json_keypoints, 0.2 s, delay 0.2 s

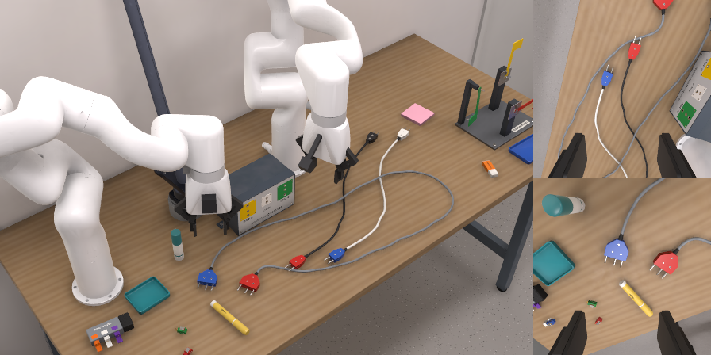R 250 -109 1005, 6 -9 -99, 60 80 -4, 62. L 365 151 1096, 0 0 -100, -97 -25 0, 62. Camera 1166 -759 2190, -54 49 -68, 68 73 -1
{"right": {"points": [243.0, -97.6, 1124.5, 225.6, -141.5, 1006.8, 274.9, -76.0, 1003.7]}, "left": {"points": [365.4, 150.4, 1215.7, 325.5, 140.1, 1095.7, 404.8, 160.9, 1095.6]}}

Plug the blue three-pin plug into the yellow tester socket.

{"right": {"points": [216.2, -92.9, 1039.9, 195.8, -134.0, 921.7, 257.8, -80.3, 920.8]}, "left": {"points": [370.6, 143.3, 1202.3, 347.7, 109.3, 1082.3, 392.8, 177.8, 1082.2]}}
